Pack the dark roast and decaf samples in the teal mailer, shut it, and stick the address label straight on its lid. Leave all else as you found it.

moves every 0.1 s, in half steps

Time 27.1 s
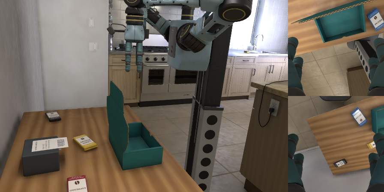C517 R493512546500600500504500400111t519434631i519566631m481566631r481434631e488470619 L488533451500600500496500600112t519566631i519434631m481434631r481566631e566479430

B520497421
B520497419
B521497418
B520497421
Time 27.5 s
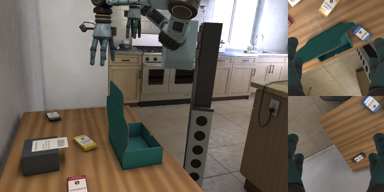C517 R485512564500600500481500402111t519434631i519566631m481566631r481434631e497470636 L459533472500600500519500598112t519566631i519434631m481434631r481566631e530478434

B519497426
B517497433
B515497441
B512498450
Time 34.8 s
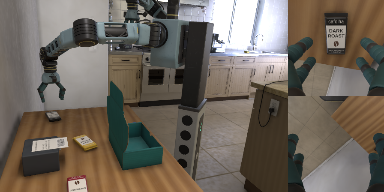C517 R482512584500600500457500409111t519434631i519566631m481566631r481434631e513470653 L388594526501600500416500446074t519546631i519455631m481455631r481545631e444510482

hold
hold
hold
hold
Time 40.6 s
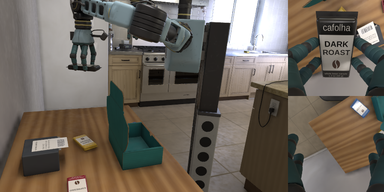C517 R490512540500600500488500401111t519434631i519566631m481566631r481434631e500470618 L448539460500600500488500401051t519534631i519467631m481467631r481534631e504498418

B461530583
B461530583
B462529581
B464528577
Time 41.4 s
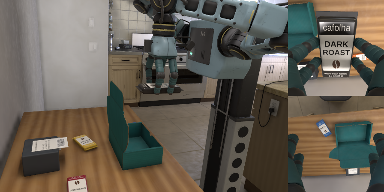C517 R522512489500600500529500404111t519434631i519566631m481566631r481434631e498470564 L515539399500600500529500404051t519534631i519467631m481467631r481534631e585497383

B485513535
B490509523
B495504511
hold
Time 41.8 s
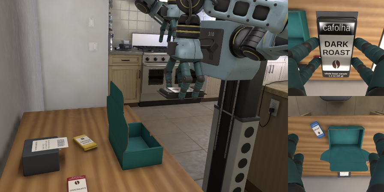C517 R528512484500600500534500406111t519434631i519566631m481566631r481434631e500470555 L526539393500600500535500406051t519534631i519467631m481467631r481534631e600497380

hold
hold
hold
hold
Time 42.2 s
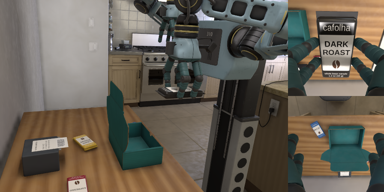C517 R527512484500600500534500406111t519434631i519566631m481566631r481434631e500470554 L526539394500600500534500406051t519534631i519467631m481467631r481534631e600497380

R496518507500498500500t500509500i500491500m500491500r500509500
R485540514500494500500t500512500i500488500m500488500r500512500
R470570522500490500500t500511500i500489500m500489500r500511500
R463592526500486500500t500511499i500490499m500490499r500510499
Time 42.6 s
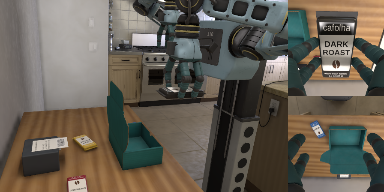C517 R525519486500600500537500407092t519446631i519555632m481555632r481445632e498473556 L526539394500600500534500406051t519534631i519467631m481467631r481534631e600497380

R455616530500482500500t500502500i500497500m500497500r500503500e468558536
R452630536500478500500t500514501i500479501m500479501r500521501e470564543
R447640538500476500500t500501500i500498500m500498500r500502500
R446644540499476502500t500515500i500479500m500479500r500521500
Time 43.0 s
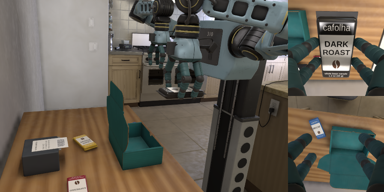C517 R516539490501600500548500412072t519455632i519544632m481544632r481457632e493482562 L526539394500600500534500406051t519534631i519467631m481467631r481534631e600497380

R444646540499478502500t500498499i500504499m500504499r500496499
R444646540499478502500e485570543
R444646540499478502500
R444646540499476502500t500497500
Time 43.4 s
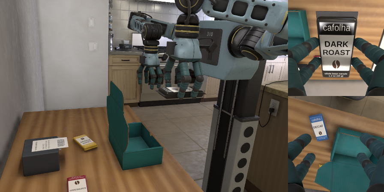C517 R507562496500600500558500419075t519454631i519545632m481545632r481455632e491494569 L526539394500600500534500406051t519534631i519467631m481467631r481534631e600498380

R444646540499476502500
R444642540499478502500
R449630537499480502500e500554521
R455614532499482502500
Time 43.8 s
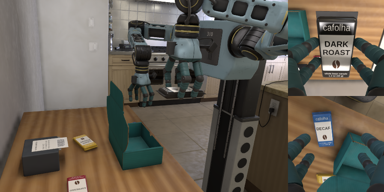C517 R499585501501600500568500426077t519453631i519546631m481546631r481454631e490505574 L526539394500600500534500406051t519534631i519467631m481467631r481534631e600497380

R465590525499486502500
R473568519499490502500
R484540512
hold
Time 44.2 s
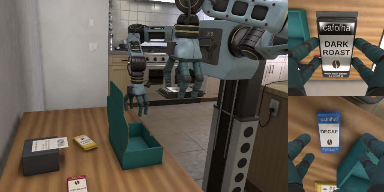C517 R494595504500600500572500430077t519453631i519546631m481546631r481454631e490510575 L526539394500600500534500406051t519534631i519467631m481467631r481534631e600497380

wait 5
R501498502
hold
hold
R495520503
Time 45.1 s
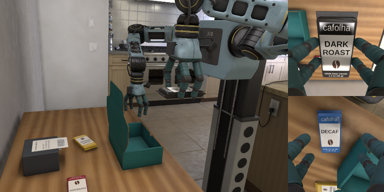C517 R494596504500600500572500430077t519453631i519547631m481547631r481454631e490511575 L526539394500600500534500406051t519534631i519467631m481467631r481534631e600497380

R487542500
R481564501500498500500
R479576500
R485576500
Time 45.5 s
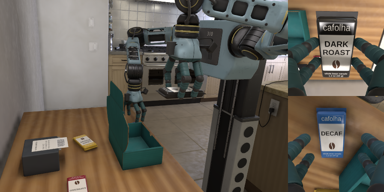C517 R492604504500600500572500431077t519453631i519547631m481547631r481454631e490515573 L526539394500600500534500406051t519534631i519467631m481467631r481534631e600497380

R491572502
R498562501e500528479
R499554502
R501536502
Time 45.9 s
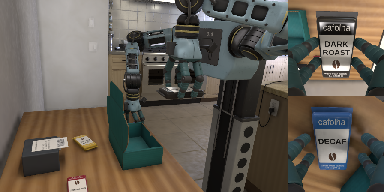C517 R490615504500600500572500431077t519453631i519547631m481547631r481454631e490520569 L526539394500600500534500406051t519534631i519467631m481467631r481534631e600498380

hold
R501506502
hold
hold
Rt500505500i500495500m500495500r500505500
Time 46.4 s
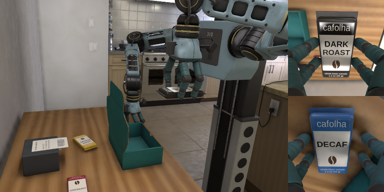C517 R490617504500600500572500431077t519453631i519546631m481546631r481454631e490521569 L526539394500600500534500406051t519534631i519467631m481467631r481534631e600498380

Rt500511500i500489500m500489500r500511500
Rt500511500i500489500m500489500r500511500
Rt500511500i500489500m500489500r500511500
Rt500510500i500489500m500489500r500511500
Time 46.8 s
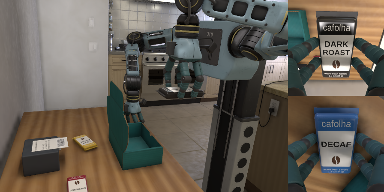C517 R490617504500600500572500431055t519465631i519536632m481536632r481464632e490521569 L526539394500600500534500406051t519534631i519467631m481467631r481534631e600498380

Rt500503499i500495499m500496499r500505499
R501496502t500503499i500493499m500494499r500506499 L501500504
R501478502r500505499 L495512515
R501454502i500495499m500495499 L487528529
R499424502 L477550549
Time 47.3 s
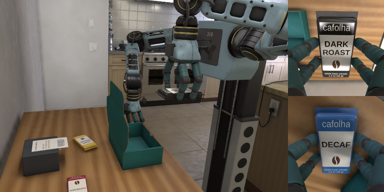C517 R490615504500600500572500431051t519466631i519534631m481534631r481466631e490520570 L525540395500600500534500406051t519534631i519467631m481467631r481534631e599498380

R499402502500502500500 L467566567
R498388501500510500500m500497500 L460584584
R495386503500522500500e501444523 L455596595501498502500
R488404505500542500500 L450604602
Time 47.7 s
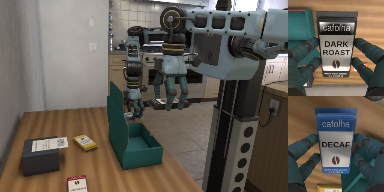C517 R490598504499600500569500428051t519467631i519534631m481533631r481466631e490512574 L519552406501600499535499406051t519534631i519467631m481467631r481534631e591497381

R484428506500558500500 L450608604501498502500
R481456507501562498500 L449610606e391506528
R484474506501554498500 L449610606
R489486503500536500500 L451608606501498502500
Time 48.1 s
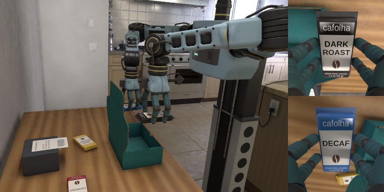C517 R487589505500600500544500410049t519467631i519533631m481533631r481468631e491508577 L511570422501600500536499407051t519534631i519467631m481467631r481534631e575498384

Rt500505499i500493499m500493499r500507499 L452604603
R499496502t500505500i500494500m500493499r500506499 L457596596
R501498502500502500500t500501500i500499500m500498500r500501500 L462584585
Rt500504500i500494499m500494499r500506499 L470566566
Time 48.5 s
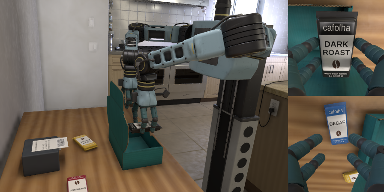C517 R486588505499600500537500407038t519472630i519527630m481527630r481473630e491508577 L503586437501600500536499407051t519534631i519467631m481467631r481534631e558503392

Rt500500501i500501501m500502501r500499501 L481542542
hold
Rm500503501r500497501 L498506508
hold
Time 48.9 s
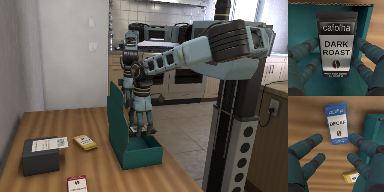C517 R486588505500600500537500407039t519472631i519527631m481528631r481473631e491508577 L501591443500600500536500407051t519534631i519467631m481467631r481534631e554506395

hold
R502502501t500499500i500501500m500501500r500499500
R502512501500496500500t500487500i500513500m500513500r500487500
R504526499500494500500t500481500i500519500m500519500r500481500
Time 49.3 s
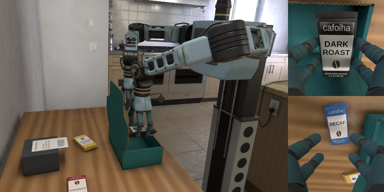C517 R486589505500600500537500407050t519466632i519532631m481533631r481468631e491508577 L501591443500600500536500407051t519534631i519467631m481467631r481534631e554506395

R505536497500490500500
R505542497500490500500r500489500
R505544497500490500500
R505544497500490500500
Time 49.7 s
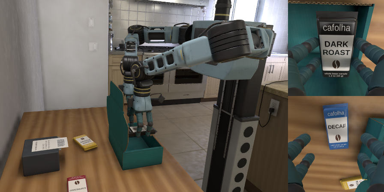C517 R487596504500600500542500409076t519453631i519546631m481546631r481454631e490511575 L501591443500600500536500407051t519534631i519467631m481467631r481534631e554506395

R505544497500488500500
R505542497498488499500i500501500
R504544499499490502500
R504544499499492502500
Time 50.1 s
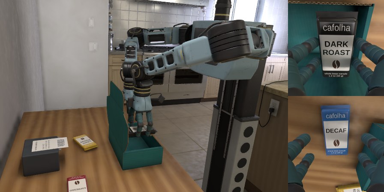C517 R487603504500600500548500412077t519453631i519546631m481546631r481453631e490515573 L501591443500600500536500407051t519534631i519467631m481467631r481534631e554506395

R504544499499494502500
R502544499
R502546499e499520481
R502546501500498500500
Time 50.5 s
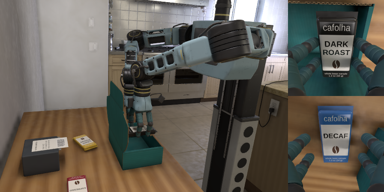C517 R487610504500600500550500413077t519453631i519547631m481546631r481453631e490519571 L501591443500600500536500407051t519534631i519467631m481467631r481534631e554506395

R504546501
R502542501
R502530501
hold
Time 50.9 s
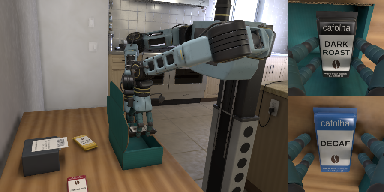C517 R487617504500600500550500413077t519453631i519547631m481546631r481453631e490522569 L501591443500600500536500407051t519534631i519467631m481467631r481534631e554506395

hold
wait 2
Rt500505500i500495500m500494500r500505500
Rt500511500i500489500m500488500r500511500
Rt500511500i500489500r500511500
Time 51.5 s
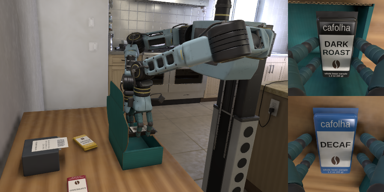C517 R487617504500600500550500413069t519457631i519543631m481542631r481457631e491522569 L501591443500600500536500407051t519534631i519467631m481467631r481534631e554506395

Rt500511500i500489500m500488500r500511500
Rt500510500i500489500m500490500r500511500
Rt500503499i500495499m500495499r500505499
R502496501t500503499i500494499m500494499r500506499 L501500502
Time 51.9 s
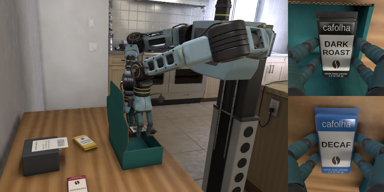C517 R487617504500600500550500413053t519466632i519535632m481535632r481465632e491522569 L501591443500600500536500407051t519534631i519467631m481467631r481534631e554506395

R502476501m500494499 L497504510
R502450501 L493508517
R502420501 L491508516
R502400501
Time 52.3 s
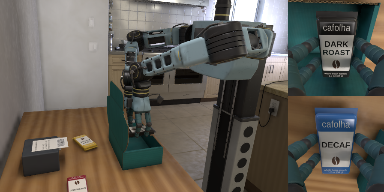C517 R487609504500600500550500413051t519466631i519534631m481533631r481466631e490519571 L499592445500600500536500407051t519534631i519467631m481467631r481534631e552507397

R499386502500504500500e499444525
R498384506500510500500e501442525
R493402508500520500500
R490426512501526498500
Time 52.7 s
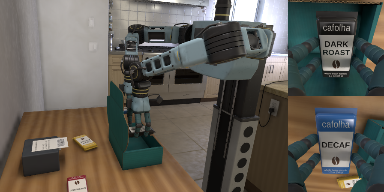C517 R486592504499600500544500410051t519466631i519533631m481533631r481466631e490511575 L499592445500600500536500407051t519534631i519467631m481467631r481534631e551508397

R491456510501524498500i500497500
L502498501
R499492504
hold
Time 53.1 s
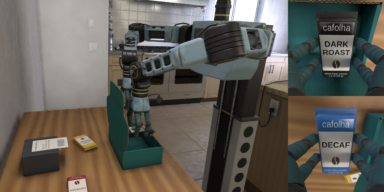C517 R485589505500600500537500407050t519467631i519533631m481533631r481466631e491508578 L499592445500600500536500407051t519534631i519467631m481467631r481534631e552508397

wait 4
R502498499 L502500499
hold
hold
L502498499
hold
hold
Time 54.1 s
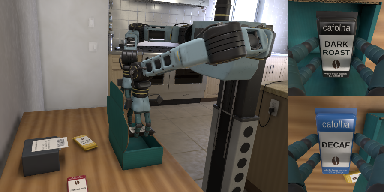C517 R485588505500600500537500407050t519467631i519533631m481533631r481466631e491508577 L499592444500600500536500407051t519534631i519467631m481467631r481534631e552508397

hold
L504516501500498500500
L504536501
L503558503
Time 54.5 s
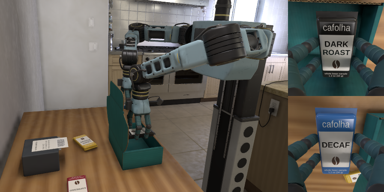C517 R485588505500600500537500407050t519467631i519533631m481533631r481466631e491508577 L499595445500600500537500407051t519534631i519467631m481467631r481534631e551509397

R502500501 L503570503
L504576501e484536518
L504576501
L502568499
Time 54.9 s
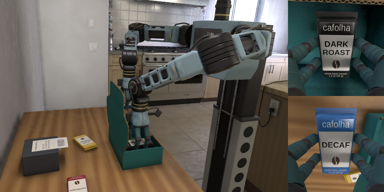C517 R485589505500600500537500407050t519467631i519533631m481533631r481466631e491508577 L499607445500600500537500407051t519534631i519467631m481467631r481534631e549514399

L502558501
L502548501500500500500
L502538501
L502524501
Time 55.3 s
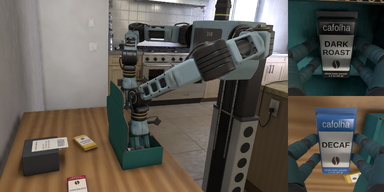C517 R485589505500600500537500407050t519467631i519533631m481533631r481466631e491508577 L499615445500600500537500407051t519534631i519467631m481467631r481534631e548519402

hold
hold
L502500501
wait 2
Lt500499500i500502500m500502500r500498500
Lt500501500i500499500m500499500r500501500
Lt500502500i500498500m500498500r500502500
